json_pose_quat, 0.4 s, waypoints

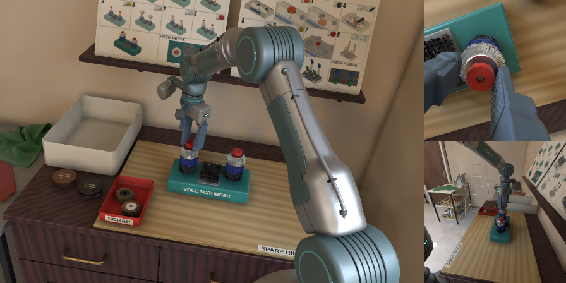R 650 290 174, 4 3 -100, 65 76 5, 37. Camera -409 270 855, 84 -5 -54, 1 -99 11
{"arm": {"position": [0.650, 0.290, 0.174], "rotation": [0.013, 0.349, 0.937, 0.023], "gripper": 0.037}}

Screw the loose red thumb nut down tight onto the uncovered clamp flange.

{"arm": {"position": [0.636, 0.294, 0.173], "rotation": [0.003, -0.079, 0.997, 0.024]}}
